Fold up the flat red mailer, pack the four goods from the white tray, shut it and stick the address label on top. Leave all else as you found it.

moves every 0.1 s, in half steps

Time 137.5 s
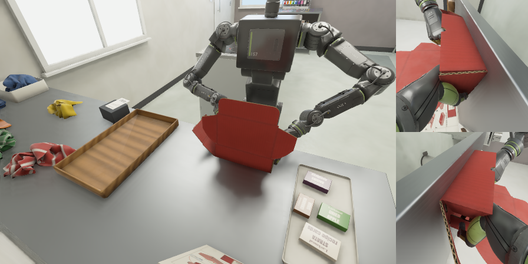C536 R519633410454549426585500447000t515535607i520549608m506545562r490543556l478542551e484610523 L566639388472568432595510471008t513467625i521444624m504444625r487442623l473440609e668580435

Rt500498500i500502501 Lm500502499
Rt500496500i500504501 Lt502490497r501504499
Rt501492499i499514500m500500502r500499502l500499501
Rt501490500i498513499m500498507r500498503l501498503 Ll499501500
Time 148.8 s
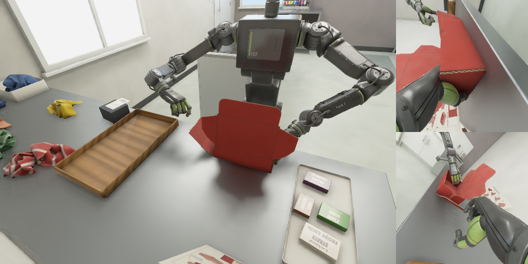C536 R476613439519593468576466445034t517514611i516582614m506543580r490539569l479538560e464588536 L566638388472567431595511471010t514468625i521442624m505445624r487443622l473441610e669581436

Rt498478515i503522514m498537547r496526550l499510539 Ll500502499
Rt498477509i504517507m498559539r496553551l494542547
Rt499485502i504507502m499554520r498564531l491564531
Rt500494499i503505499m501527503l494553508 Ll500501500
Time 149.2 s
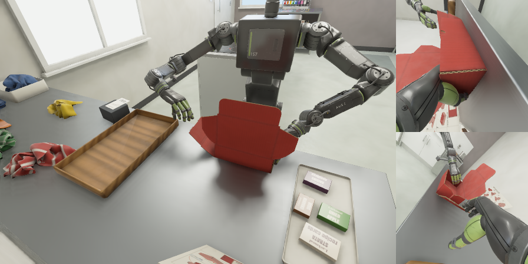C536 R476613439519593468576466445096t516490624i520603625m503601626r487594624l473585609e464588536 L566638388471567431595511471010t514468625i521442624m505445624r487443622l472442609e669581436

Rt500497499m501511499l499528495
Rr501507498l500512495
Ri500503499
hold
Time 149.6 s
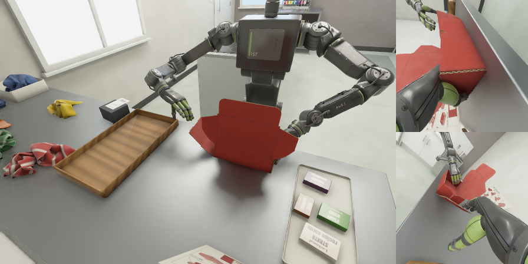C536 R476613439519593468576466445096t515488623i521603625m504606625r488606621l472604603e464588536 L566638388472567431595511471010t514468625i521442624m505445624r487443622l472441610e669581436

Rr500501500 Ll500502499
hold
hold
Ll501501500
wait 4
Ll500501499
hold
hold
hold
Lt503490497l499500500
hold
hold
Lt502490498l500501500
Ll501501500
hold
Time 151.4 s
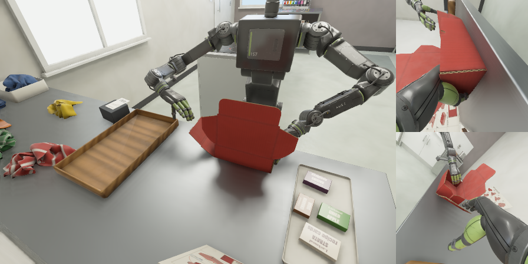C536 R476613439519593468576466445096t515488623i521605624m504606625r488607622l472604602e464588536 L566638388472567431595511471010t514468625i521442624m505445624r487443622l473441609e669581436

hold
Ll500501500
hold
R503500501t500501501i500499500m500499500r500498500l500499500 Lt502489497i500501500
R503522501 Lt504478492i500506498m500505498r501504499
R503550501t500503501i500498500m500497500r500497500l500498501e507512503 Lt505466485i499513496m500508496r501505498l500502499
R512546497 Lt506462481i499514494m500509495r501506497l500503499
